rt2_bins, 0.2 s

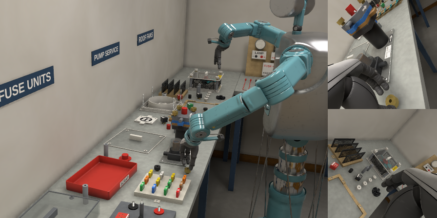R 427 -361 270, 0 0 -100, 26 -97 0, 96, tips 15 -12 123, 24 105 124, 6 106 125. L 409 432 39, 0 1 -100, -57 82 1, 30, tips 15 -24 124, 23 -69 125, 6 -70 126. Base. Camera 166 1733 699, 25 -92 -32, -96 -27 4

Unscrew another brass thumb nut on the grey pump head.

0 128 128 128 128 128 128 0 128 128 128 128 128 128 128 128 128 131 122 155 128 128 116 173 128 128 128 128 128 128 128 128 128 128 128 128
